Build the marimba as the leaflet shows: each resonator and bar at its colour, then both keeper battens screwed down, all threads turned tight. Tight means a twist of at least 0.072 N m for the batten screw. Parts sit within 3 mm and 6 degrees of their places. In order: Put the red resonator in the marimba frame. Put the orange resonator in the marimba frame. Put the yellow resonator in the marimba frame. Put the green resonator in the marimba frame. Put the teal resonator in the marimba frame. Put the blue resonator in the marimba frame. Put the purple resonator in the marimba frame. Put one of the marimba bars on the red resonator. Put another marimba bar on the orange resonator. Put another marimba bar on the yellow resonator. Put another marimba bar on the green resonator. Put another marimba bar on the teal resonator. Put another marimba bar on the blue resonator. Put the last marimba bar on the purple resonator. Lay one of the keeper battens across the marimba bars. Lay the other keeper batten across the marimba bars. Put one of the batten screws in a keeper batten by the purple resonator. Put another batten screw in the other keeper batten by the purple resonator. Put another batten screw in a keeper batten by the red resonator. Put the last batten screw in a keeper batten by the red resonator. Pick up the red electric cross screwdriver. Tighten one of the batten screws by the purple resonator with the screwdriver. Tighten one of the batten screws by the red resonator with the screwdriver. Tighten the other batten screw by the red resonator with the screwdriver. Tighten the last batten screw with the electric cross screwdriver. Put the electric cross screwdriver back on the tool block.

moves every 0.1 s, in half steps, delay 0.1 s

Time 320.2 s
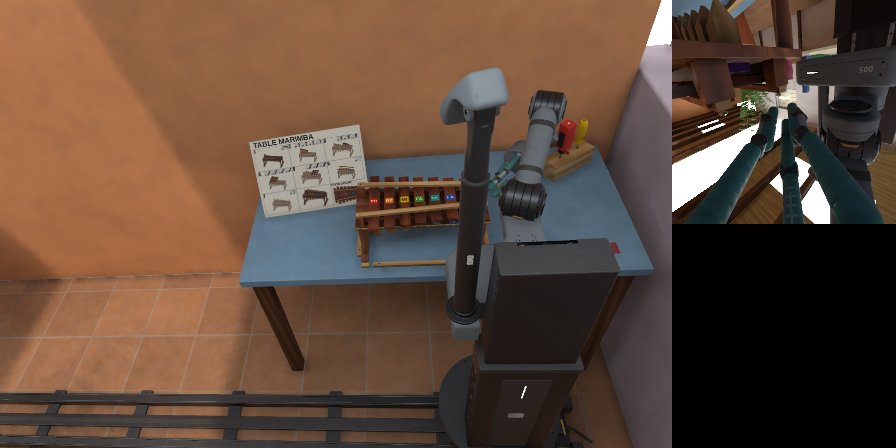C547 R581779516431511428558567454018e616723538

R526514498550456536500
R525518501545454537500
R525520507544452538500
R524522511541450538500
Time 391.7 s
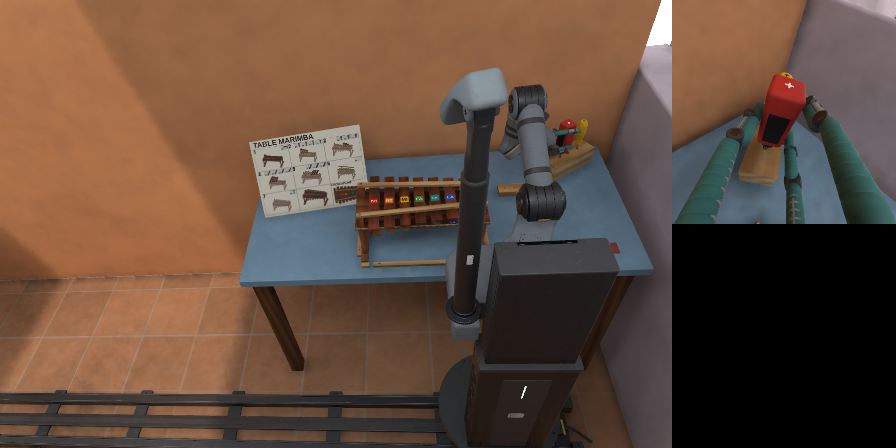C547 R666797590582534545550419470059e603717537

hold
hold
hold
hold
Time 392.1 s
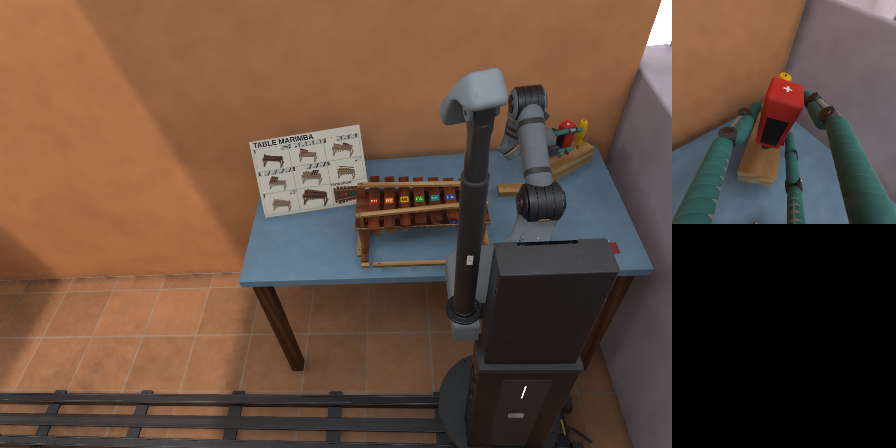C547 R666797590583534545550418470079e603717537

hold
hold
hold
R489494494
R468486483
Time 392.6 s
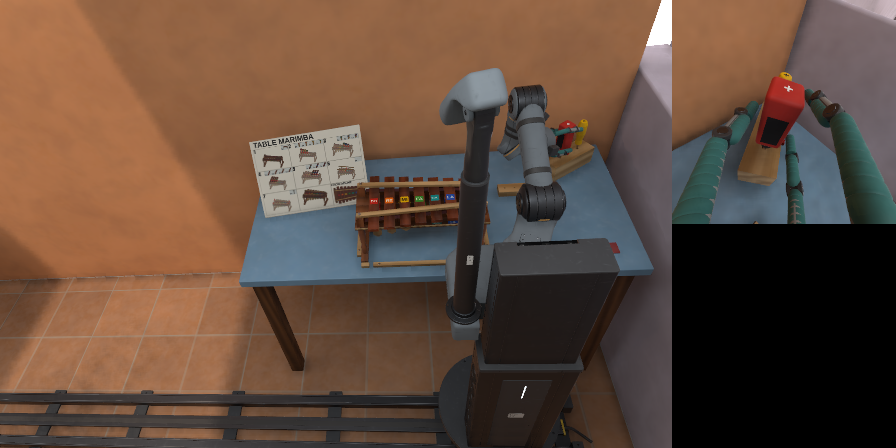C547 R665797590583534545550418470080e602717536

R449476471
R439468464
R443452466
R453432473
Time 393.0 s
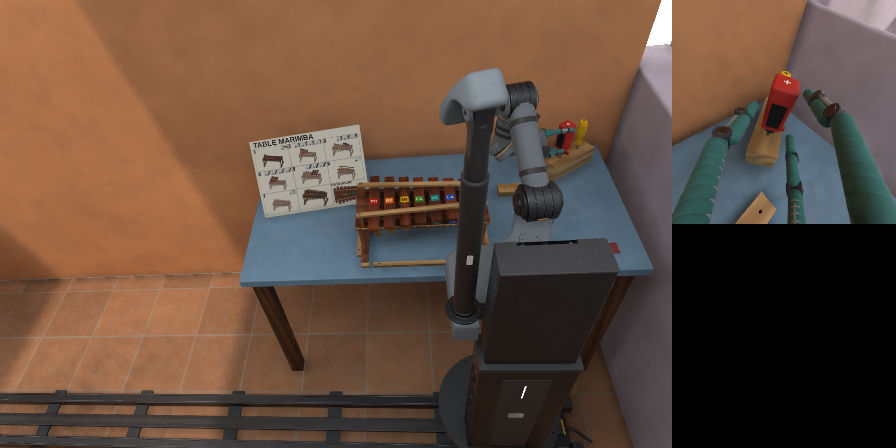C547 R653790583582534546550418471080e593709532

R467428479
R478442485
R488464493
R496484498
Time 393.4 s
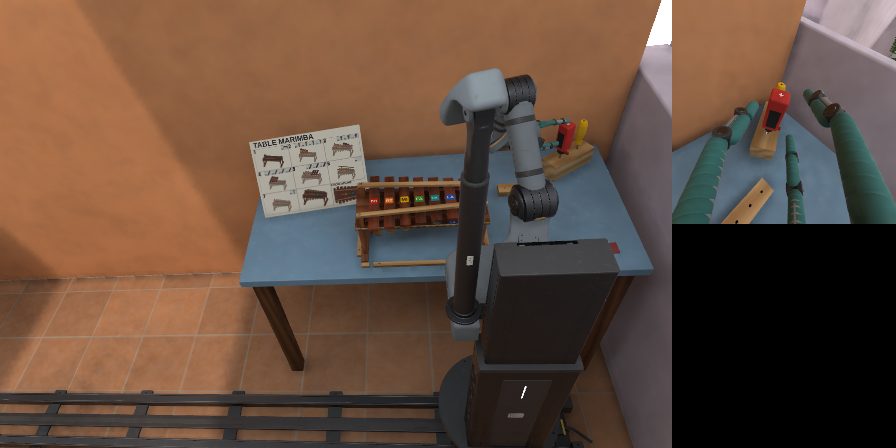C547 R647778580582534545550418471080e589699522

hold
hold
hold
hold
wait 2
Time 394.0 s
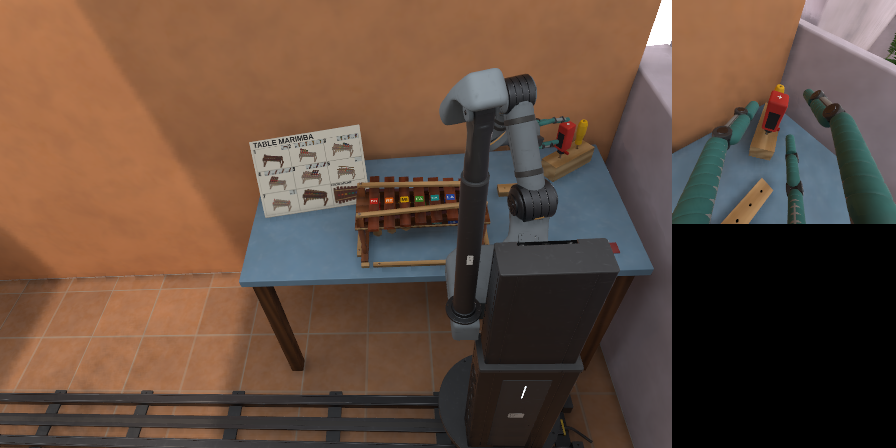C547 R647777580583534545550418470080e589699522

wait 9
R499500501
hold
hold
hold
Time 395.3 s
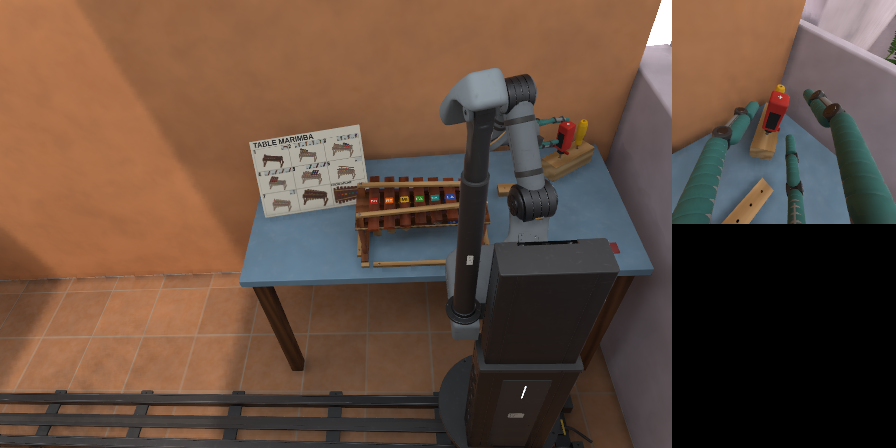C547 R647777580583534545550418470080e589699522

done
